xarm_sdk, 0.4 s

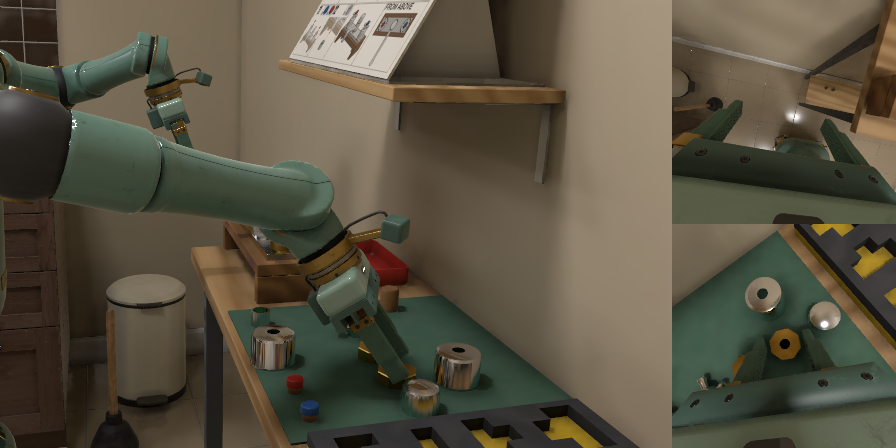R 610 -464 28, 53 -22 -82, -38 -92 0, 51. L 473 308 120, 34 0 -94, 0 -100 0, 110. Base. Camera 298 -1183 385, 30 92 -25, 95 -30 4
right.set_servo_cartesian([610.0, -463.6, 28.2, -179.8, -35.2, -22.7])
right.set_gripper_position(394)
left.set_servo_cartesian([473.4, 308.3, 119.5, 179.8, -20.0, -0.2])
left.set_gripper_position(850)
base.move(0.0, 0.0, 0.0)

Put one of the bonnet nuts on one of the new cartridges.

right.set_servo_cartesian([609.7, -463.0, 17.8, -179.8, -35.4, -22.5])
left.set_servo_cartesian([473.3, 308.4, 119.7, 179.9, -20.0, -0.2])
base.move(0.0, 0.2, 0.0)
